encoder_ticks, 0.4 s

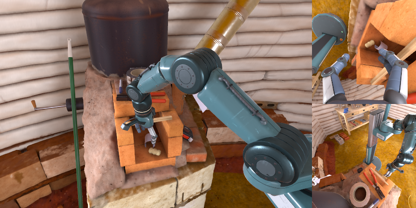R joints 0 57 52 78 -14 47 18, 393 -376 247, -11 -16 -98, 40 -91 10, 64, tips 0 -40 122, 10 38 123, -10 39 123. Torso joints 938. Camera 514 247 795, -20 -82 -54, -97 25 0
2053,2698,2639,2933,1891,2579,2255,64,0,-40,122,10,38,123,-10,39,123,938

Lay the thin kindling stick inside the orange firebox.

2124,2613,2640,2789,1900,2724,2420,63,0,-39,122,10,39,123,-10,39,123,938
